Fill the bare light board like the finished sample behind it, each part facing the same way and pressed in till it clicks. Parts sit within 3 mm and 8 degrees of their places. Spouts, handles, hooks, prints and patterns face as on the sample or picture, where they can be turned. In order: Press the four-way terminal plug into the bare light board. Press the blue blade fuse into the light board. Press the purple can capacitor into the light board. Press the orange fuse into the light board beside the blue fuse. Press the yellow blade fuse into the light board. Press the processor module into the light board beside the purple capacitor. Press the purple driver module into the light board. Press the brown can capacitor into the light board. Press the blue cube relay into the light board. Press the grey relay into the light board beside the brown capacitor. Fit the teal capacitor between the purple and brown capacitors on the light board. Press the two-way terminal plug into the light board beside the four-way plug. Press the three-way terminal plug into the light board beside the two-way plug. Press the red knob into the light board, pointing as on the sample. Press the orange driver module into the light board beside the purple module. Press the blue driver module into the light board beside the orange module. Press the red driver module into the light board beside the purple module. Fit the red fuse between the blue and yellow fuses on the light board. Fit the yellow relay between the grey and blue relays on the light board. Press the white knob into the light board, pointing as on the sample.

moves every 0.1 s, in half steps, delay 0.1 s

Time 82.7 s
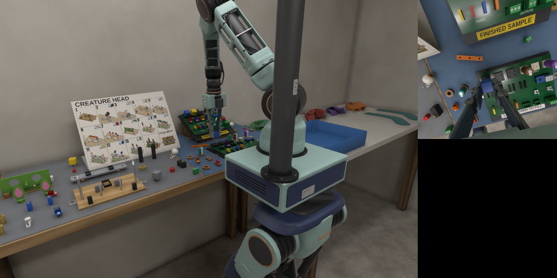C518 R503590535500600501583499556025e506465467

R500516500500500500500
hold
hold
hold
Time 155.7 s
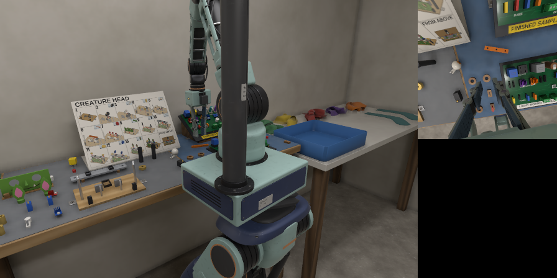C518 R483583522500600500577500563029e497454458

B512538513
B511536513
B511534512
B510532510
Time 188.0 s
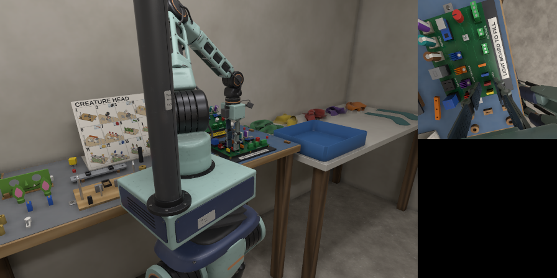C518 R522596516500600500557500418035e470472471

R444424468503490501500
R413442451504484499500
R393472440504478499500
R384492437504476499500e474452399
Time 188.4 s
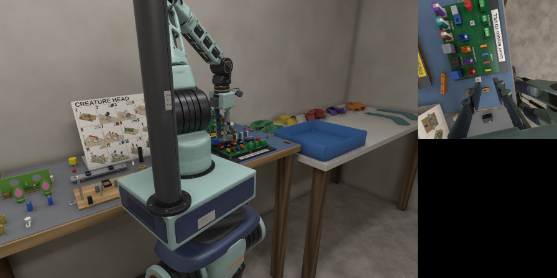C518 R507583508500600504565503424035e465460455

R381500436504476499500e482460403
R375502438504474499500e495464404
R377500441504476499500e506470411
R377500441504476499500e510478420
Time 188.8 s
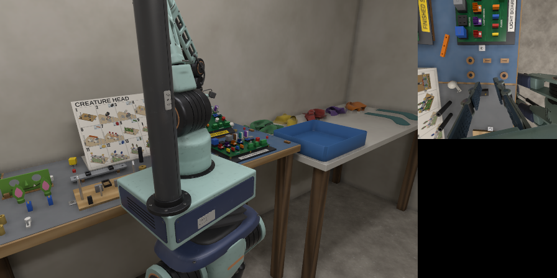C518 R484582496500600508577505436035e461451433

R374500441506474498500e512482429
R373500442506474498500e508488441
R370500446504476499500e496494452
R371500450504476499500e482502459
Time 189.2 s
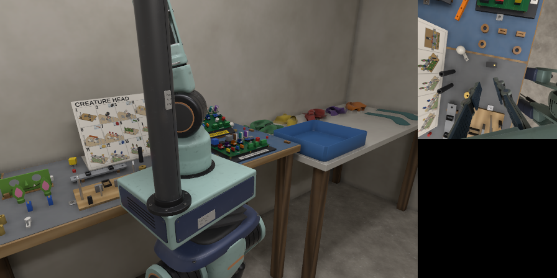C518 R454582482500599514588506453035e463447417

R371500453506474498500e467506459
R368498457506474498500e456512460
R365498459506476498500
R364500465506476498500
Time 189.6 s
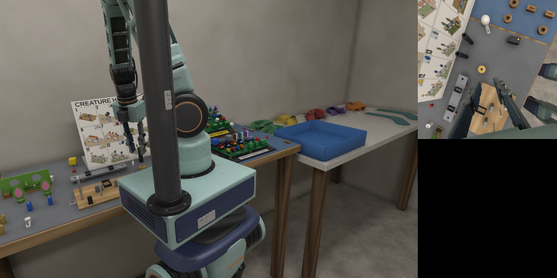C518 R426582472500598518595506471035e455448407

R364500472506474498500
R363500481505474497500
R361500489505476497500
R360500502505476497500
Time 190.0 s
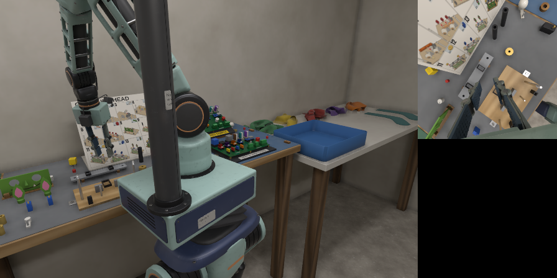C518 R397582466500597523599503489035e441455399

R363498517508476497500
R368498538508474497500
R377500558507474495500
R393500584507476495500e429568549
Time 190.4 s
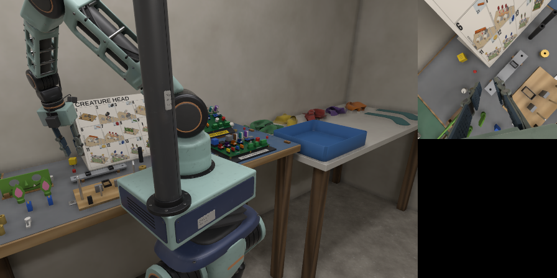C518 R371582469499596527600500505035e424467399

R411500600507476495500
R436500600507478495500
R461506588505484497500
R480522555504490499500
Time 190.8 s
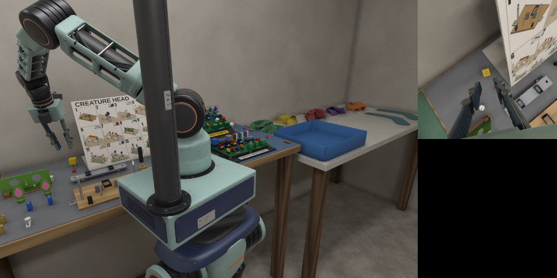C518 R351583490499595531597493522035e411481411

R492536527
R498536508501498502500
R502528503
R501516502
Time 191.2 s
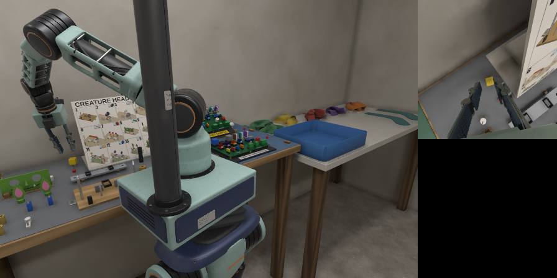C518 R349589495499595532596493525035e408487417

hold
hold
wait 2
R508500504
R514502510
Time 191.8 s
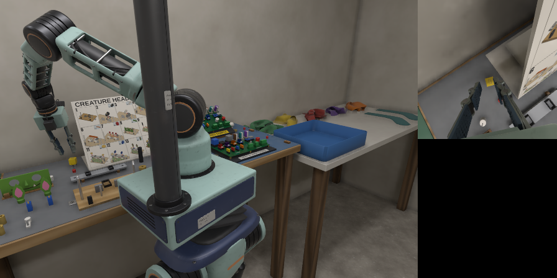C518 R349591495498595533596493525035e407488417

R513514508
R504530502
R499544498
R499548498
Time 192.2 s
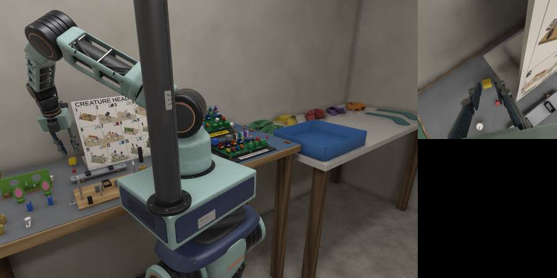C518 R351594497498595532596493525035e407488418

R500540500
R501526502
R500512500
hold
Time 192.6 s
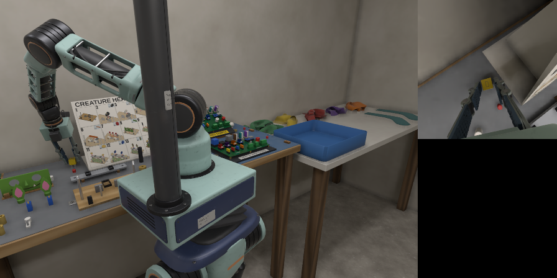C518 R351602497498595533596493525035e405492419

R500500500
hold
R500500500500500500465
hold
hold
